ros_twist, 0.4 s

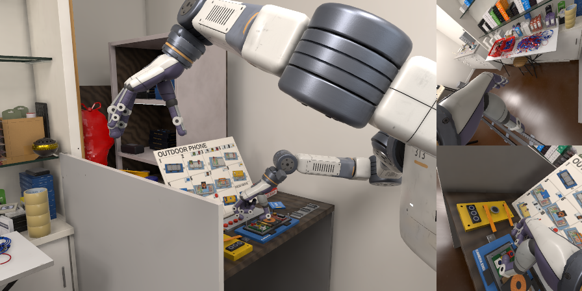R 379 -507 865, 2 9 -100, 99 -12 1, 32, tips 16 14 108, 16 79 109, 6 44 74, -10 40 66, -21 39 59. L 618 -93 1225, 0 0 -100, -100 0 0, 96, tips 15 12 123, 21 -106 124, 4 -106 125, -13 -107 122, -28 -104 102. Base. Camera 498 531 1311, -1 -98 -18, -100 1 -1

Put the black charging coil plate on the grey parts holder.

right_twist: {linear: {x: -0.062, y: -0.054, z: -0.002}, angular: {x: -0.09, y: -0.01, z: 0.91}}
right_gripper: {position: 0.032}
right_thumb: {thumb_x: 0.000, thumb_y: 0.000, thumb_z: 0.000}
right_index: {index_x: 0.000, index_y: 0.000, index_z: 0.000}
right_middle: {middle_x: 0.000, middle_y: 0.000, middle_z: 0.000}
right_ring: {ring_x: 0.000, ring_y: 0.000, ring_z: 0.000}
right_little: {little_x: 0.000, little_y: 0.000, little_z: 0.000}
left_twist: {linear: {x: 0.000, y: 0.000, z: 0.000}, angular: {x: 0.00, y: 0.00, z: 0.00}}
left_gripper: {position: 0.096}
left_thumb: {thumb_x: 0.000, thumb_y: 0.000, thumb_z: 0.000}
left_index: {index_x: 0.000, index_y: 0.000, index_z: 0.000}
left_middle: {middle_x: 0.000, middle_y: 0.000, middle_z: 0.000}
left_ring: {ring_x: 0.000, ring_y: 0.000, ring_z: 0.000}
left_little: {little_x: 0.000, little_y: 0.000, little_z: 0.000}
cmd_vel: {linear: {x: 0.000, y: 0.000}, angular: {z: 0.000}}
